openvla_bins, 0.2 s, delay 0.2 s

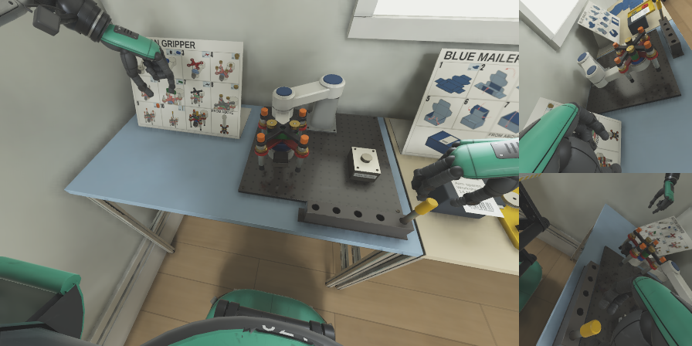R 332 43 353, 2 59 80, -93 -28 23, 41, tips 15 19 124, 24 74 125, 6 75 125, -10 40 66, -22 39 60. L -248 -207 478, 3 60 80, -96 23 -14, 21, tips 15 -22 124, 15 -72 126, 6 -43 74, -10 -40 66, -22 -39 60. Base. Head 11 45. Camera 479, -3 -60 -80

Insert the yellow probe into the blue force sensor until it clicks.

128 128 128 128 128 128 108 128 128 128 128 128 128 128 128 128 128 128 128 128 128 128 125 129 131 128 128 128 55 128 128 128 128 128 128 128 128 128 128 128 128 128 128 128 128 128 128 128 128
